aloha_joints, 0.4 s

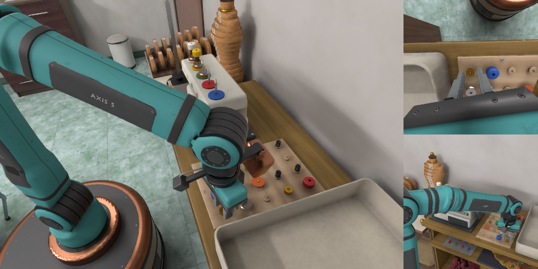R joints 44 -1 116 0 65 -44, 453 -384 28, 0 0 -100, 1 100 0, 29. Camera 300 -634 530, 32 67 -67, 87 -49 -8
[0.777, -0.023, 2.032, 0.002, 1.134, -0.763, 0.27]

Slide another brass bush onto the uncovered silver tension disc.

[0.776, -0.018, 2.043, 0.002, 1.117, -0.763, 0.27]
